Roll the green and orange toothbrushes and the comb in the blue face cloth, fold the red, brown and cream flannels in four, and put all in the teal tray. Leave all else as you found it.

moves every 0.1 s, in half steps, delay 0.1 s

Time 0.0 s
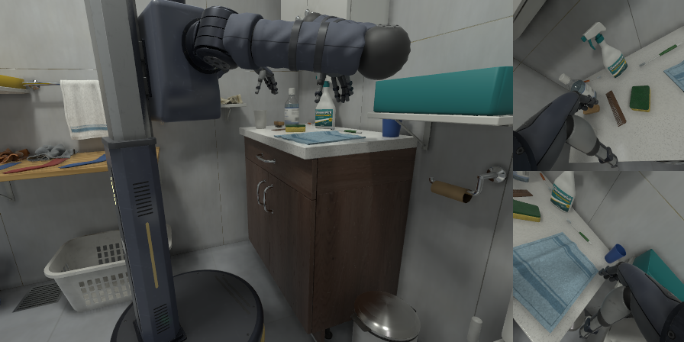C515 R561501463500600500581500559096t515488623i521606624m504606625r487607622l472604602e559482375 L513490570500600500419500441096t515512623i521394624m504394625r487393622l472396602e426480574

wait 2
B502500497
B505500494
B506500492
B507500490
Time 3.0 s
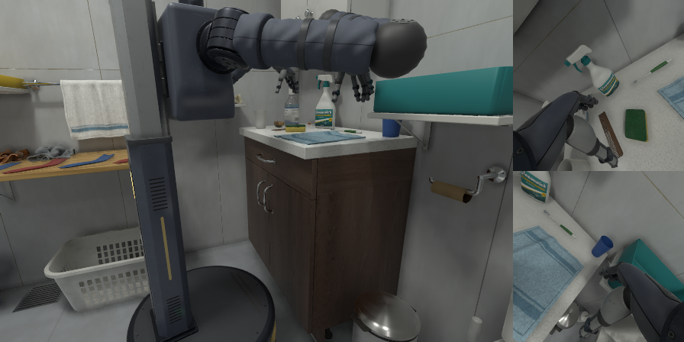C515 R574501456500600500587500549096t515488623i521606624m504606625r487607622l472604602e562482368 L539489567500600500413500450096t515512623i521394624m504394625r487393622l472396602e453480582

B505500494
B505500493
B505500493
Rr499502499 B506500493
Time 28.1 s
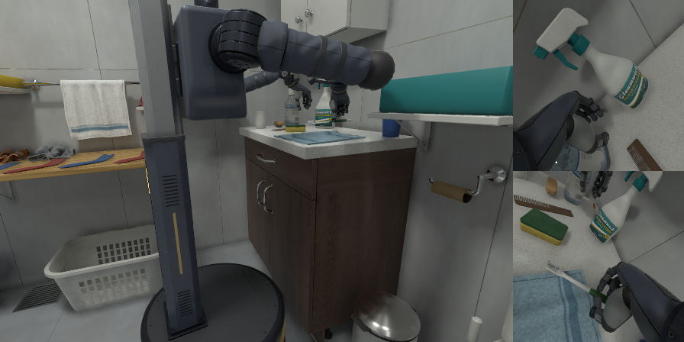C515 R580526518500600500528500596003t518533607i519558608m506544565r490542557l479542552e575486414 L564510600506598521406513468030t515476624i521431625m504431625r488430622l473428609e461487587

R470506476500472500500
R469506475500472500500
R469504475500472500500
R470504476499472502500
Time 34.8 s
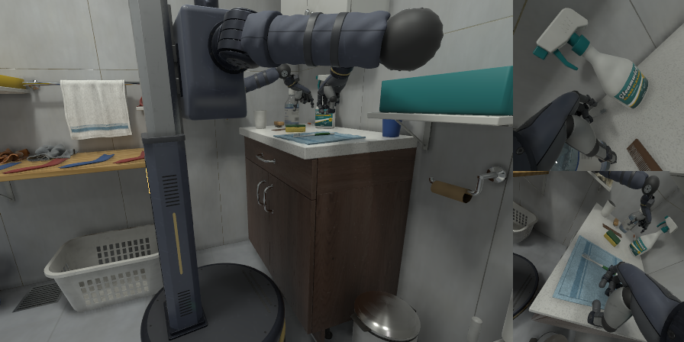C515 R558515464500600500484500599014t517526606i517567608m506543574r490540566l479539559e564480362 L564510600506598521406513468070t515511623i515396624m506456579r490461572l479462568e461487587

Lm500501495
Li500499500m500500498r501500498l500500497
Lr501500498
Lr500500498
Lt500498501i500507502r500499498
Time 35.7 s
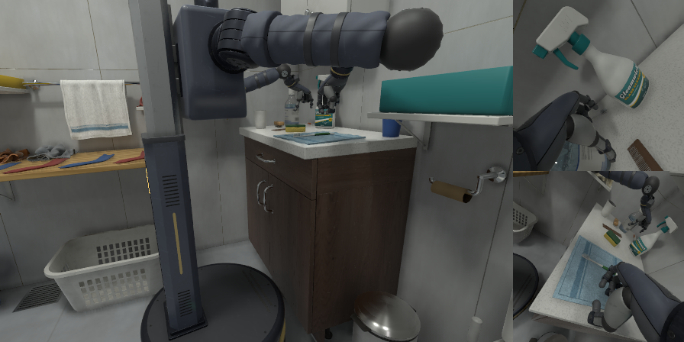C515 R558515464500600500484500599014t517526606i517567608m506543574r490540566l479539559e564480362 L565511601506597522406512469048t515498627i515413622m506456575r490460566l478461560e462487587

L509506514503502502500i501512484
L512506518502504504500t500500497i501510488
L512506518502504504500t500496493i501510494
L513508517503504502500t500490486i501509499
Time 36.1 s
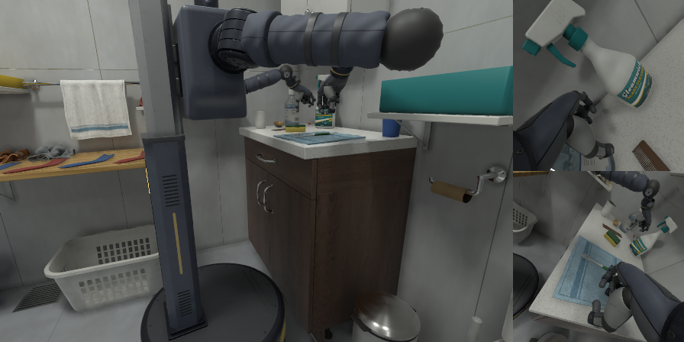C515 R558515464500600500484500599014t517526606i517567608m506543574r490540566l479539559e564480362 L567512605504597523405510471039t516495623i516425608m506456575r490460566l478461560e465487586

L513508517505504504500t500489484i501505500
L512508518505502504500t500490488i500505500
L513508517503502502500t501491494i500503500
L513510517503504502500t501490498
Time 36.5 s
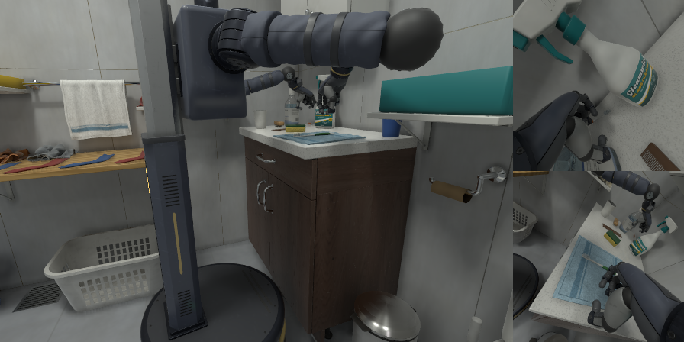C515 R558515464500600500484500599014t517526606i517567608m506543574r490540566l479539559e564480362 L570514609502597526404509473021t516481607i517433608m506456575r490460566l478461560e468488585

L513510517505504504500t500498499i500502499l500500499
L512510514505504504500t500495498i501508497m500500498r500500498l501500498
L513512512506502502500t501498500i500500499m500500499r499500500l501500500
L513512512506502502500i500498501m500500501
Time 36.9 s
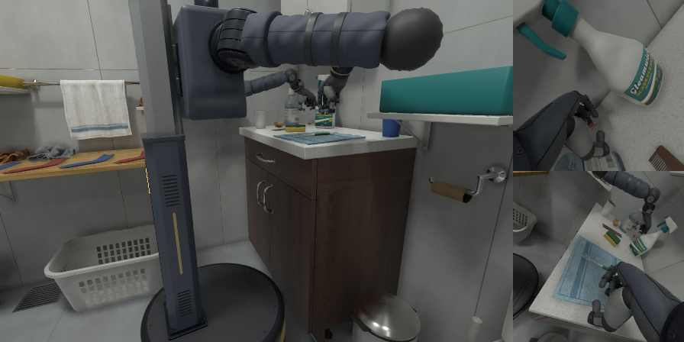C515 R558515464500600500484500599014t517526606i517567608m506543574r490540566l479539559e564480362 L573516612500596529403507476012t517474606i518438606m506456573r490460565l479461559e471488584

L513512512505504504500m500500501r500500501l500500501
L515512513505504504500t500499500
L515514513505504504500
L515512511506504502500t500499500
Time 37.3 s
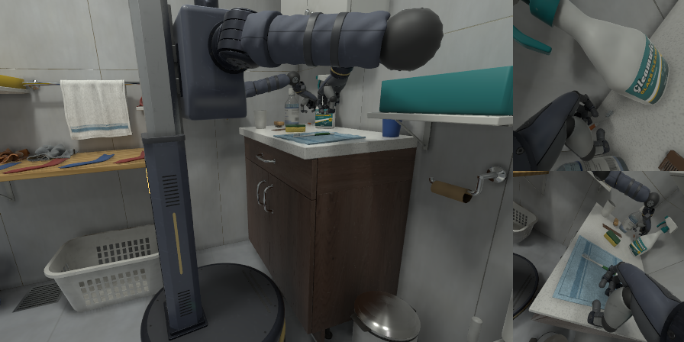C515 R558515464500600500484500599014t517526606i517567608m506543574r490540566l479539559e564480362 L576519615498594533402505479013t517473606i518434608m506456574r490460566l479461560e476488583

L513512512506504502500
L513514512506504502500
L512514511506504502500
L510516510509504501500
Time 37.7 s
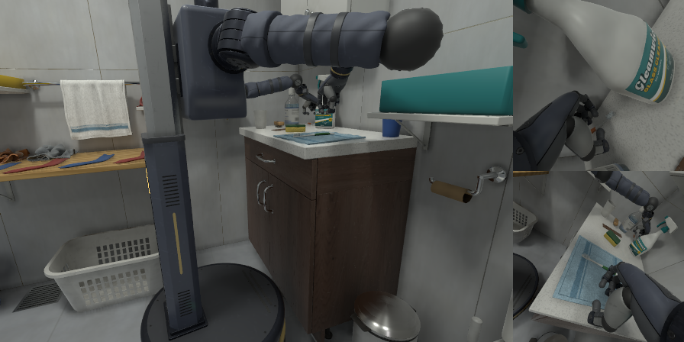C515 R558515464500600500484500599014t517526606i517567608m506543574r490540566l479539559e564480362 L579522618498593537402505482013t517473606i518434608m506456574r490460566l479461560e479489582

L511516508509506501500
L511518508507506500500
L510518510507506500500
L510518510507506500500
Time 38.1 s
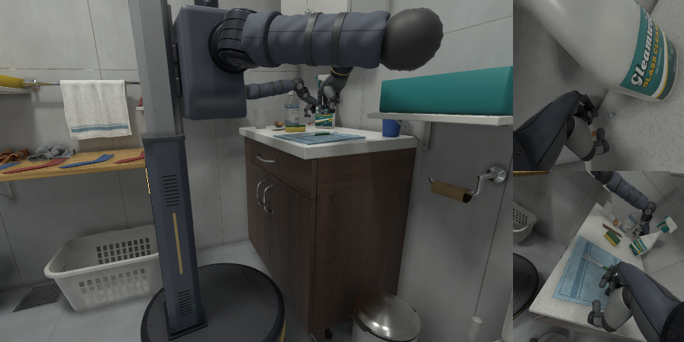C515 R558515464500600500484500599014t517526606i517567608m506543574r490540566l479539559e564480362 L581526620499590543401505487013t517473606i518434608m506456574r490460566l479461560e481490580

L510518510508506499500
L510518507508506499500
L510518507507506500500
L507516507506506502500
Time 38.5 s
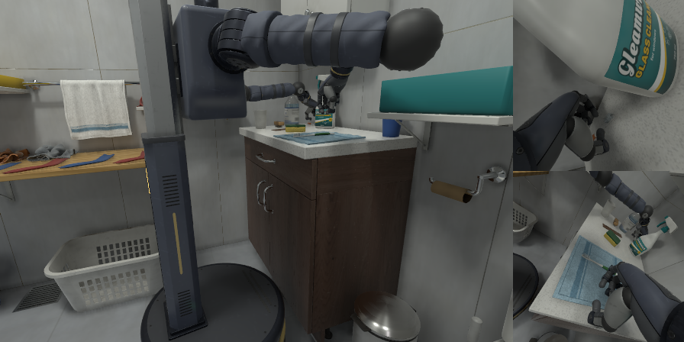C515 R558515464500600500484500599014t517526606i517567608m506543574r490540566l479539559e564480362 L584530622501588548400506492013t517473606i518434608m506456574r490460566l479461560e482491579

L505512506504504501500
L503506502503502500500
hold
L500500500
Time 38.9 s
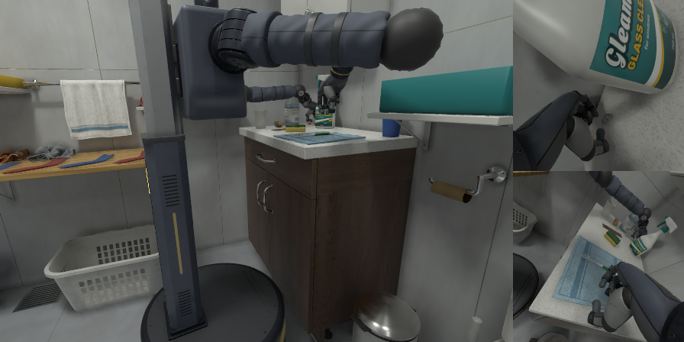C515 R558515464500600500484500599014t517526606i517567608m506543574r490540566l479539559e564480362 L585532624501587550400505494013t517473606i518434608m506456574r490460566l479461560e483492578

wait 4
L502500501
L503502502
L503504502
L504506505
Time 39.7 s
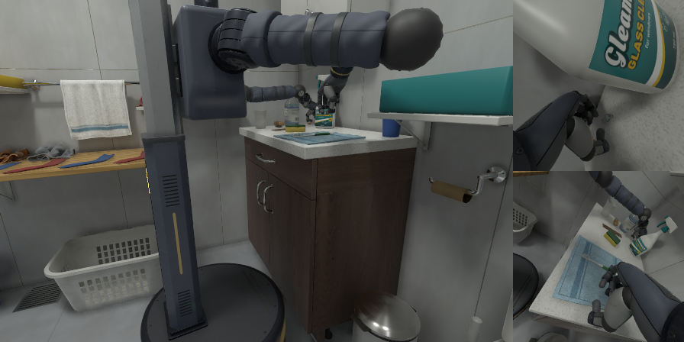C515 R558515464500600500484500599014t517526606i517567608m506543574r490540566l479539559e564480362 L585532624502587550400505494013t517473606i518434608m506456574r490460566l479461560e484492578

L504508508
L505508506
L505508504
L505508504503500500500
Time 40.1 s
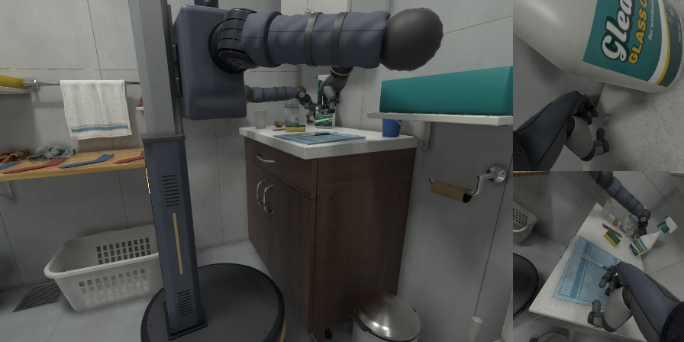C515 R558515464500600500484500599014t517526606i517567608m506543574r490540566l479539559e564480362 L586534625501587550400505494013t517473606i518434608m506456574r490460566l479461560e486492577

L504508505
L500510503500500500500
L500510500
L500510500
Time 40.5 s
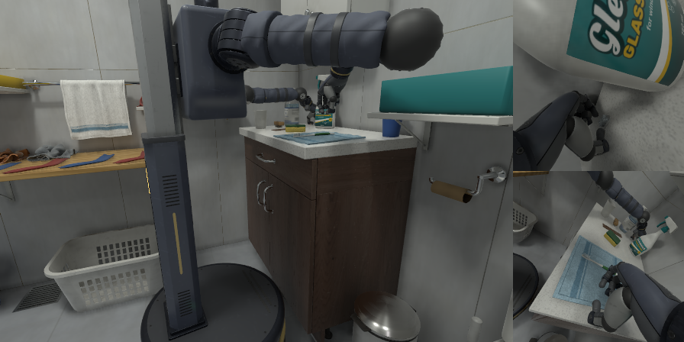C515 R558515464500600500484500599014t517526606i517567608m506543574r490540566l479539559e564480362 L587536626502586550400505494013t517473606i518434608m506456574r490460566l479461560e487493576

L500508500
L500506500
L500504500
hold
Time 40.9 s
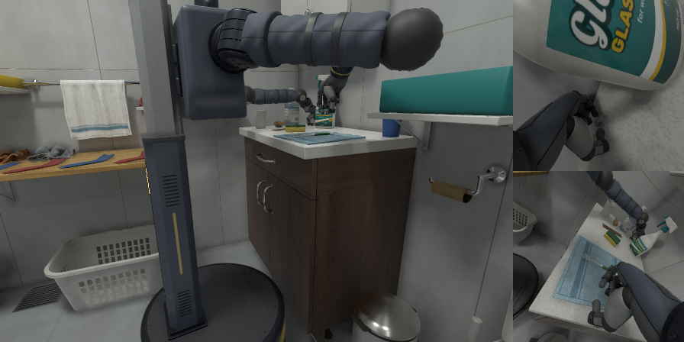C515 R558515464500600500484500599014t517526606i517567608m506543574r490540566l479539559e564480362 L587538626502586550400505494013t517473606i518434608m506456574r490460566l479461560e487493576

hold
Lt500495500i500505500
hold
Li500505500
Li501505500
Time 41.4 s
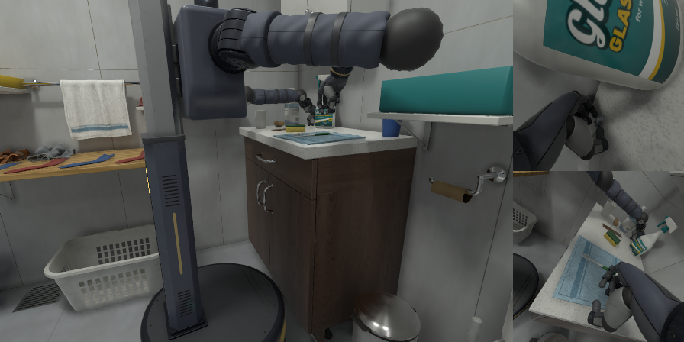C515 R558515464500600500484500599014t517526606i517567608m506543574r490540566l479539559e564480362 L587538626502586550400505494007t517469606i518437608m506457574r490460566l479461560e487493576

Li501505500
Lt501498500i501505500
Lt500497500i500505500
Lt500496500i500505500
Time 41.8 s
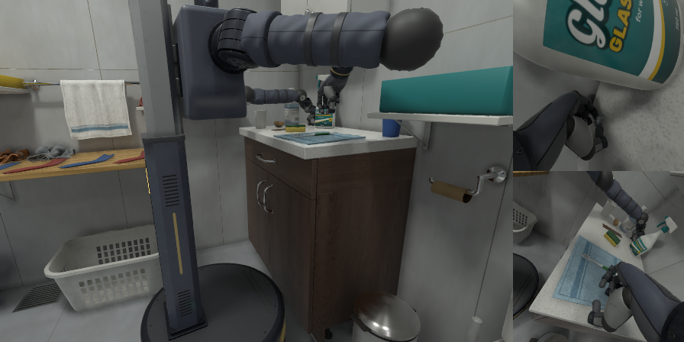C515 R558515464500600500484500599014t517526606i517567608m506543574r490540566l479539559e564480362 L587538626502586550400505494002t518467606i519443608m506457574r490460566l479461560e487493576

L500502500t500500499i500501499
Lt501498498i501503498m500500499r500500499l500500499
Lt501496497i501505496m500500497r500500497l500500497
L500500500t501494497i501506497l501500497
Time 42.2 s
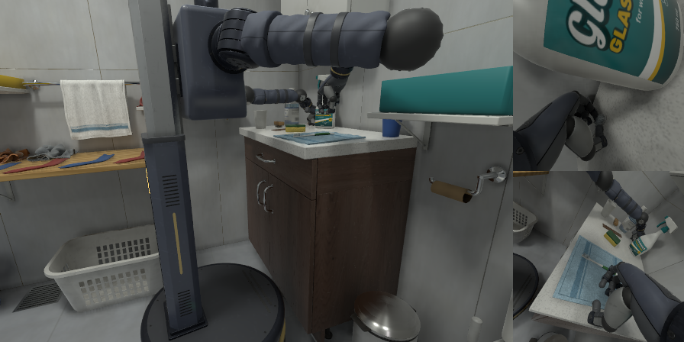C515 R558515464500600500484500599014t517526606i517567608m506543574r490540566l479539559e564480362 L587538626502586550400505494001t518467606i519444608m506457574r490460566l479461559e487493576

Lm500500497r500500497
Lt500497498i501504497m500500497r500500497l501499497
Lt500499499i501503498m500500497
Lm500500497r500500497l500500498
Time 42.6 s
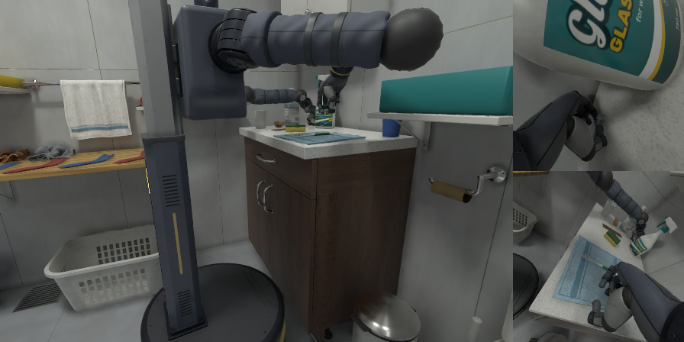C515 R558515464500600500484500599014t517526606i517567608m506543574r490540566l479539559e564480362 L587538626502586550400505494001t518466606i519444608m506456569r490460562l479460556e487493576

Lm500500497r500499498l500499498
hold
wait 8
L500498500
L498494499
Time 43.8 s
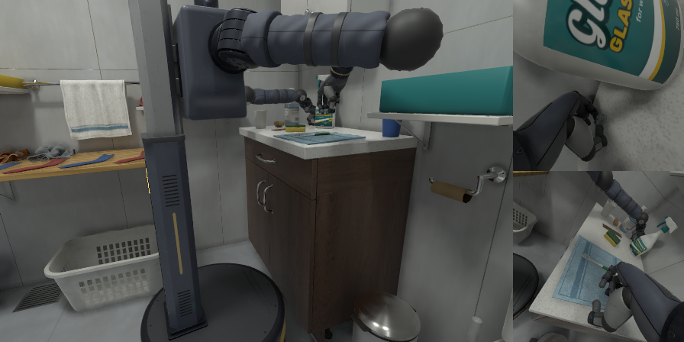C515 R558515464500600500484500599014t517526606i517567608m506543574r490540566l479539559e564480362 L587538626502586550400505494001t518466606i519443608m506456566r490459559l479459553e487493576

L498490499
L498486499
L497486498
L495488496
